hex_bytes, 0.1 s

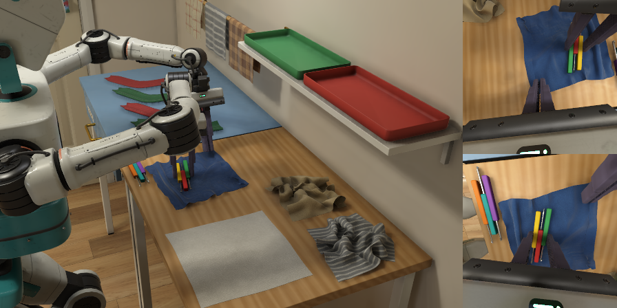R -129 756 1215, 0 100 0, 99 0 17, 33. L -66 745 1336, 15 93 -35, -92 0 -39, 4. Base. Camera 1554, 0 50 87, 100 0 0

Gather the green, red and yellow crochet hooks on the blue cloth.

800800800800800800CA17FD805828800800800F1F800800800
